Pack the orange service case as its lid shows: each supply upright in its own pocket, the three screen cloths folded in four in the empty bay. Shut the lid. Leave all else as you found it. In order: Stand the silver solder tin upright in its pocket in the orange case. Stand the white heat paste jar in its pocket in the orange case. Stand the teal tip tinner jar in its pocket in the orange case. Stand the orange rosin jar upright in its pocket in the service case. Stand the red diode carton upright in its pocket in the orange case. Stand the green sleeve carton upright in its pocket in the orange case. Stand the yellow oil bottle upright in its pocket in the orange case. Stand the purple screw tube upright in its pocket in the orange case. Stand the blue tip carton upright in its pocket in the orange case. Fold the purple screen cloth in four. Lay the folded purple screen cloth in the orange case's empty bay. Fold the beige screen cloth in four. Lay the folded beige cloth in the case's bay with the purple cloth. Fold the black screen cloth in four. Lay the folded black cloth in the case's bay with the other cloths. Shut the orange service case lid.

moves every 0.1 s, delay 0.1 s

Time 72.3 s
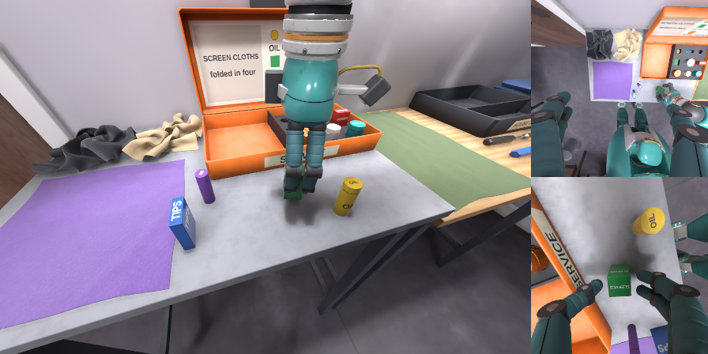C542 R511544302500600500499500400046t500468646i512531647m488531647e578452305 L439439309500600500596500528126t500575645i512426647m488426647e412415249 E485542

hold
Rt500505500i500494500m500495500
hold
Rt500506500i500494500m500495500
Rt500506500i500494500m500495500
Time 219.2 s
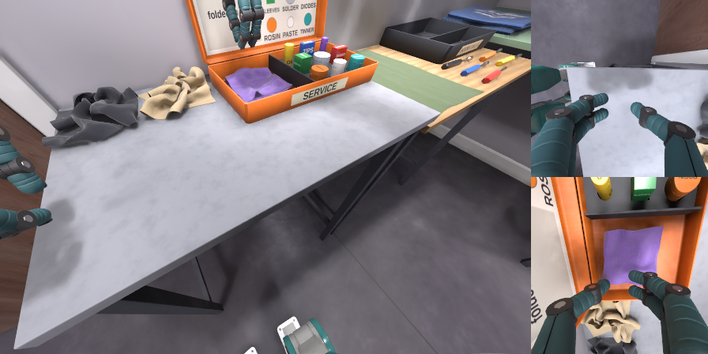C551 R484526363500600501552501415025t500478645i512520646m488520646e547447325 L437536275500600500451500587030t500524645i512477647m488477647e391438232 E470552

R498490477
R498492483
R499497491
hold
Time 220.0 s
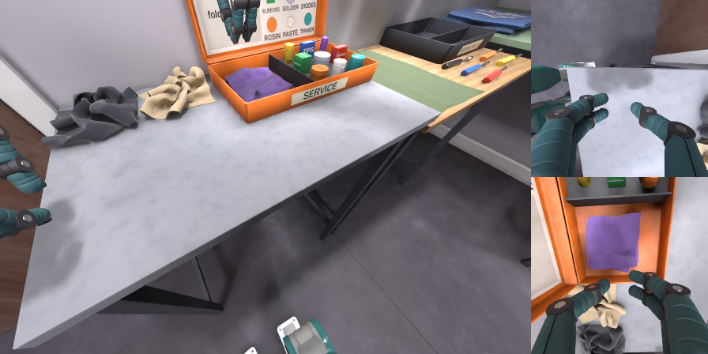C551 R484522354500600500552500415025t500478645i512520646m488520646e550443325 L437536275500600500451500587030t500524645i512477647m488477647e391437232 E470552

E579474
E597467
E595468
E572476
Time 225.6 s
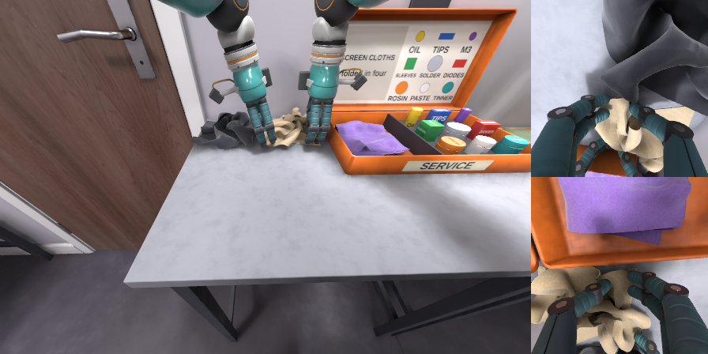C542 R529554347500600500500500400022t500480645i512518646m488519646e569468290 L500553346526597500483505598026t500522645i512479646m488479646e443472289 E500542

Rt500505500i500496500m500496500 Li500504501
Rt500505500i500496500 Lt500495500m500505500
Rt500505500i500496500m500496500 Lt500495500i500505500m500505500
Rt500505500i500496500m500496500 Lt500495500i500506500m500505500
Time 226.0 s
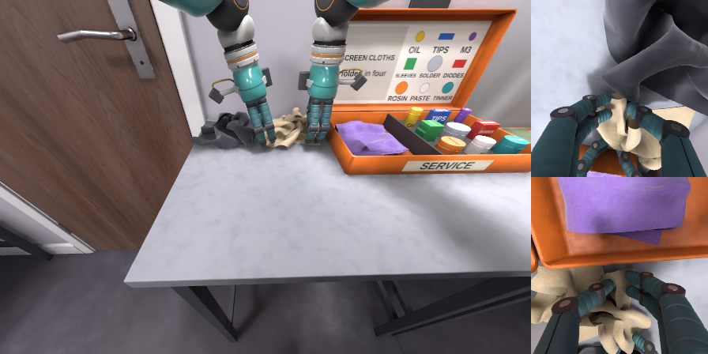C542 R529554347500600500500500400012t500485645i512514646m488515646e569468290 L500553346526597500483505598017t500516645i512481647m488484646e443472289 E500542

Rt500505500i500496500m500496500 Lt500495500m500505500
Rt500505500i500496500m500496500 Lt500495500i500506500m500505500
Rt500505500i500495500m500496500 Lt500495500i500506499m500505500
Rt500504500i500495500m500496500 Lt500495500i500507499m500505500
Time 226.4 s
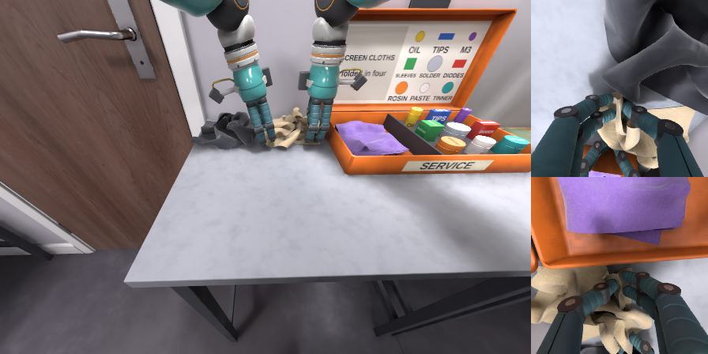C542 R529554347500600500500500400001t500492645i512510646m488510646e569468290 L500553346526597500483505598006t500510645i512485647m488490647e443472289 E500542

Rt500504500i500495500m500496500 Lt500495500m500505500
Rt500504500i500495500m500495500 Lt500495500i500505500m500505500
Rt500505500i500494500m500495500 Lt500495500i500505500m500505500
Rt500500499m500494500 Lt500494500i500505500m500506500
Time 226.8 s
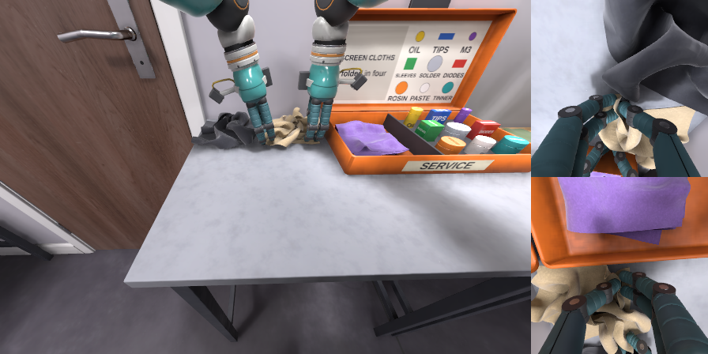C542 R529553347500600500500500400000t500493646i512507648m488507647e569468290 L500553346526597500483505598000t500507646i512489647m488493648e443472289 E500542

Rt500500499i500497499m500493499 Lt500498499i500506500m500507499
Rt500507497i500494497m500495498 Li500507499
Rt500516494i500489495m500491495 Li500507499m500504498
Rt500523488i500483491m500485491 Li500508499
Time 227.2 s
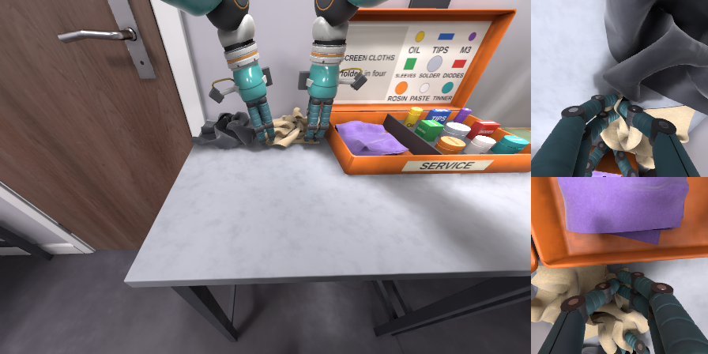C542 R529553347500600500500500400000t500493646i512506648m488504647e569468290 L500553346526597500483505598000t500508647i512491648m488495648e443472289 E500542

Rt500524487i500481490m500484491 Lm500503498
Li500508499
Lt500494497i500506497m500506497
Lt500485493i500511494m500513494
Lt500478488i500517491m500518491
Lt500477487i500518491m500520490
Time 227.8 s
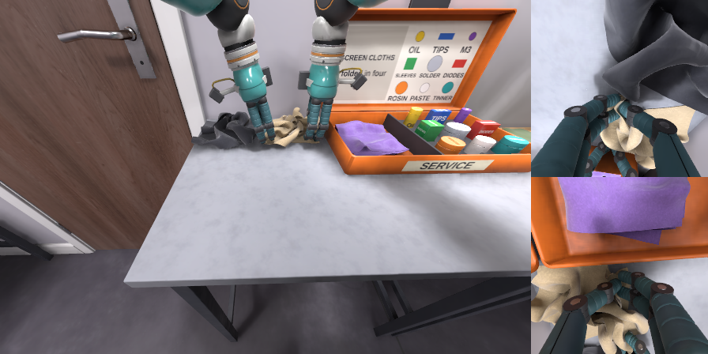C542 R529553347500600500500500400000t500494646i512506648m488503646e569468290 L500553346526597500483505598000t500507646i512494647m488496647e443472289 E500542

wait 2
Rt500507495i500497497m500499497
Rt500504496
Ri500496497m500497497
Ri500494496m500495496
Ri500493496m500495496
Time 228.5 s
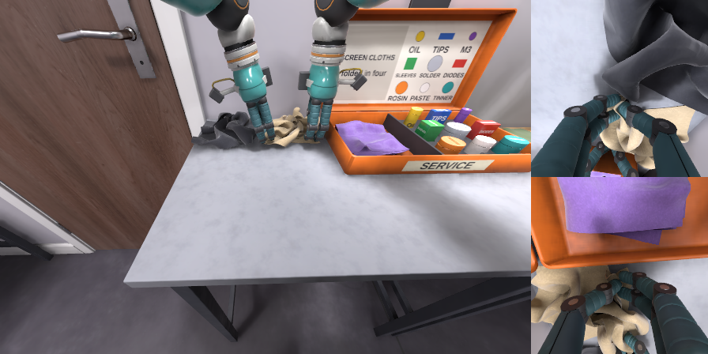C542 R529554347500600500500500400000t500494644i512507646m488504643e569468290 L500553346526597500483505598000t500507646i512494647m488496647e443472289 E500542

Ri500493496m500494496
Ri500493495m500494495
Rm500494496
Ri500492495
Ri500491495
hold
Ri500492495
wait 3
R500502501
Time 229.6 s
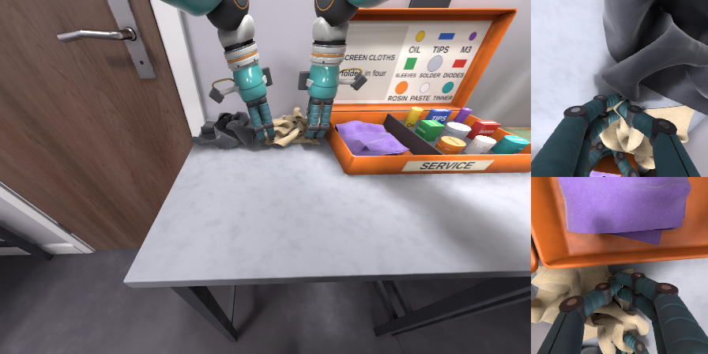C542 R529554347500600500500500400000t500493644i512503641m488503642e569468290 L500553346526597500483505598000t500507646i512494647m488496647e443472289 E500542

hold
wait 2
Lt500495496i500505497m500500498
Li500505496
Lt500495496
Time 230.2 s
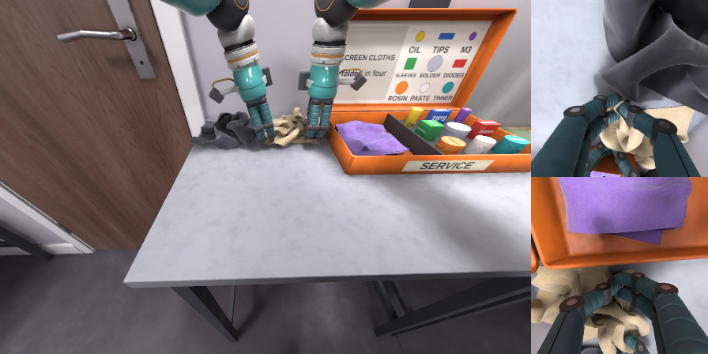C542 R529554347500600500500500400000t500493644i512503641m488503642e568468290 L500553346526597500483505598000t500507645i512494646m488494647e443472289 E500542

Lm500504497
Lm500505496
Lm500505496
Li500505497m500506496
Lm500507496
Lm500507495
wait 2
R500498499 L500497499m500508495
R500495498 L500493498
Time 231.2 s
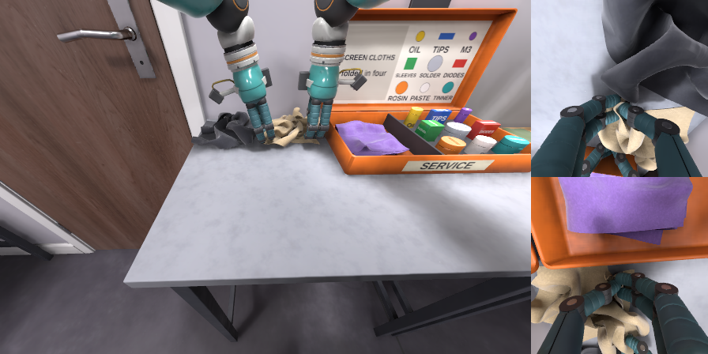C542 R529554347500600500500500400000t500493644i512503641m488503642e569468290 L500553346526597500483504598000t500507644i512493645m488494644e442472289 E500542

R500490497 L499489496
R500486495 L499488494
R500486493 L498487492
R499487492 L496488491
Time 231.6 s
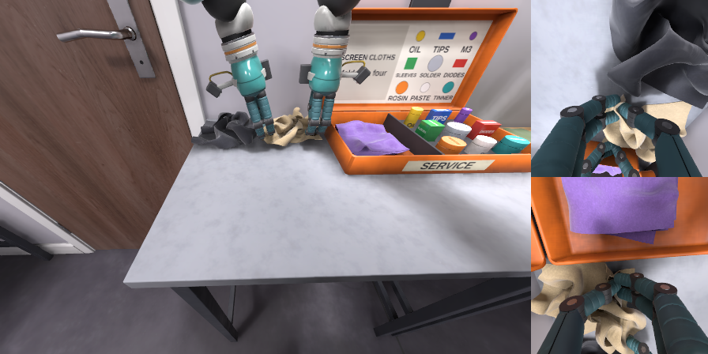C542 R529549345500600500500500400000t500493644i512501641m488503642e572463289 L499548344526597500483504598000t500507644i512493645m488494643e438467289 E500542

R499488492 L495489489
R499489492 L495490489
R499491493 L496492491
R499494494 L497495494
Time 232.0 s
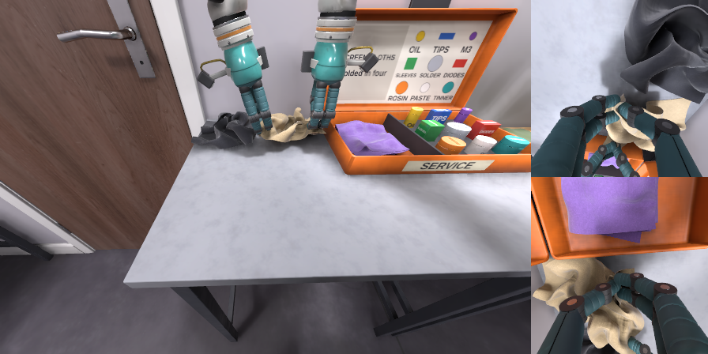C542 R529544342500600500500500400000t500493644i512501641m488503642e575459289 L497543340526597500483504598000t500507644i512493645m488494643e432462289 E500542

R500497497 L499498497
hold
L500500500
R500501500
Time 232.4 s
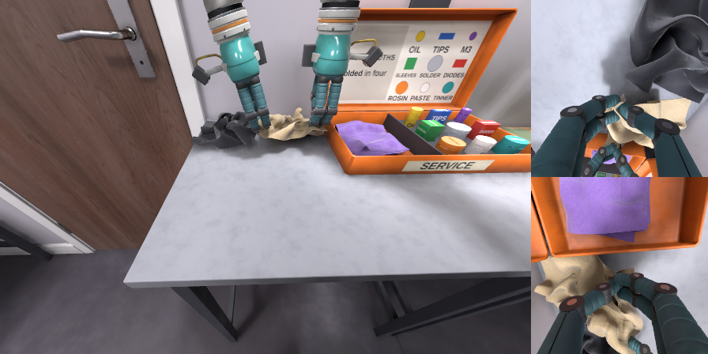C542 R529542341500600500500500400000t500493644i512501641m488503642e576458289 L497543338526597500483504598000t500507644i512493645m488494643e431462289 E500542

R500500499 L499499499
R499497494 L498497495500500501500
R499492489 L496493490500499502500
R499487482 L493487485499498503500
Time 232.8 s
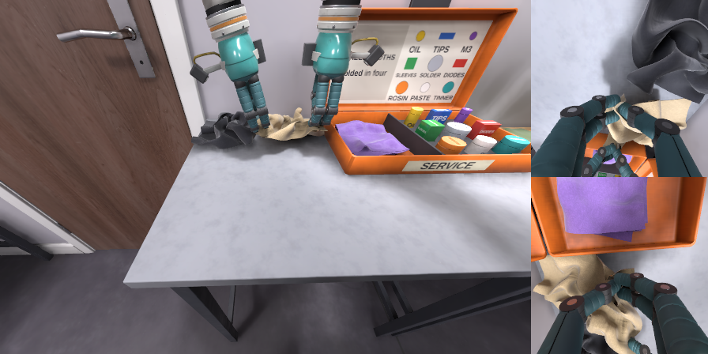C542 R528541338500600500500500400000t500493644i512501641m488503642e577456288 L496541336525597500482504598000t500507644i512493645m488494643e430459289 E500542

R498483477e513479494 L491484480499497505500
R498482475 L490483478499496505500
R498481474 L490483477499496505500
R498482475 L490483478499497505500
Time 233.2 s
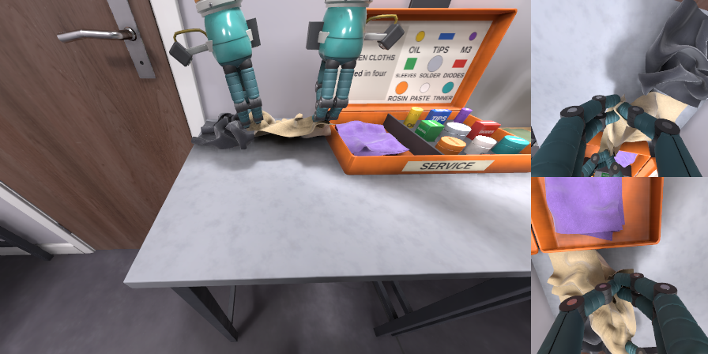C542 R528533328500600500500500400000t500493644i512501641m488503642e583448285 L492534327518598501477504597000t500507644i512493645m488494643e424450287 E500542

R498481476 L490481479499497505500e493475494
R499479476 L491480479499497505500
R499479476 L491479478499497504500
R499478477 L491478478499497504500
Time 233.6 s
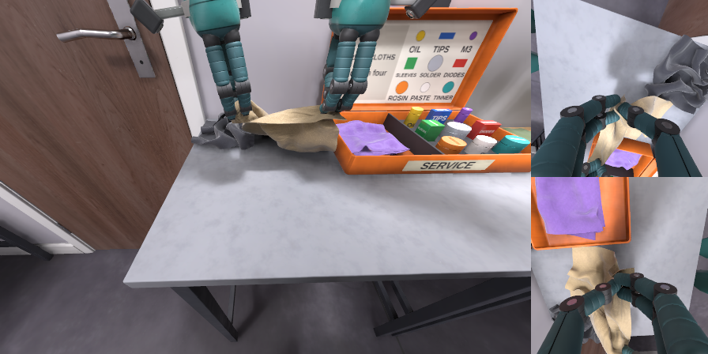C542 R527524317500600500500500400000t500493644i512501641m488503642e588440282 L488525318511599500472503596000t500507644i512493645m488495643e421439283 E500542

R498479478 L491479479499497504500
R499479478 L492479479499496504500
R499478478500500500500 L492478479500496504500
R499478478 L491478479500497505500
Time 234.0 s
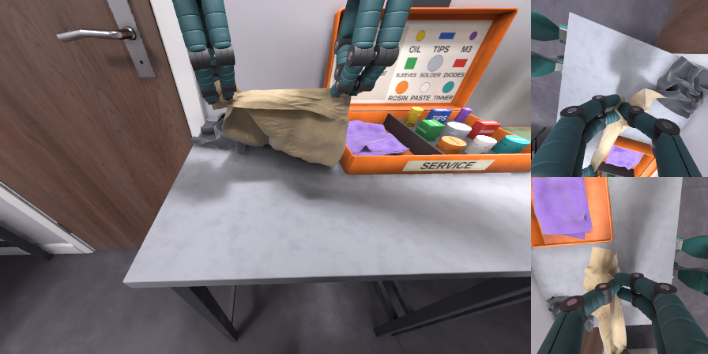C542 R526515308500600500500500400000t500493644i512501641m488503642e592434278 L484515309506600501467501594000t500507644i512493645m488495643e417430279 E500542

R500478477 L491478479499497505500
R500479478e505483489 L492479478499497504500
R501479478 L492479478
R501479477 L493479478500499502500
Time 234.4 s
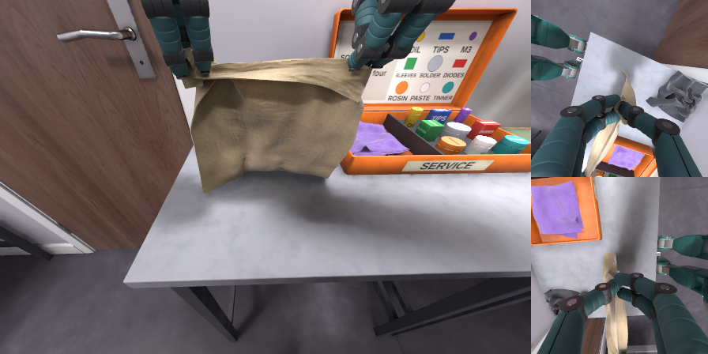C542 R526505298500600501500501400000t500493644i512501641m488504642e594427274 L482505299501600501463500593000t500507644i512493645m488495643e415423274 E500542

R502481477 L493482478
R503484482 L494485482
R503489487 L495489487
R501495493 L498494493499500500500
